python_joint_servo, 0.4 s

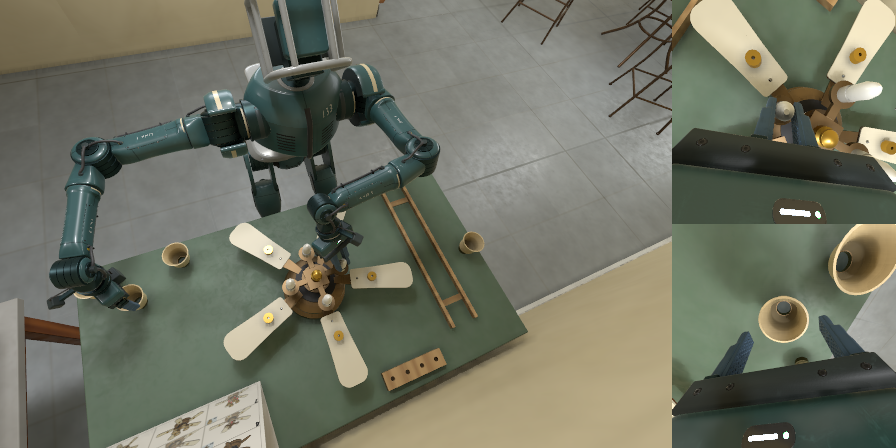R joints 126 91 -125 81 -91 90 52, 357 -610 112, 0 0 -100, -89 -46 0, 91. L joints 102 5 -98 91 73 -92 -73, 498 -22 175, 48 18 -86, 36 -93 1, 22. Torso joints 325. Base. Camera 715 -228 1024, -36 25 -90, 37 92 11
right.servo_j([2.196, 1.588, -2.187, 1.413, -1.582, 1.578, 0.915])
right.gripper.move(0.091)
left.servo_j([1.787, 0.085, -1.703, 1.590, 1.274, -1.607, -1.269])
left.gripper.move(0.022)
torso.move(0.325)
base.move(0.000, 0.000, 0.000)

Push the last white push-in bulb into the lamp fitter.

right.servo_j([2.197, 1.586, -2.186, 1.412, -1.581, 1.580, 0.916])
left.servo_j([1.782, 0.090, -1.702, 1.587, 1.280, -1.604, -1.278])
left.gripper.move(0.000)
torso.move(0.324)
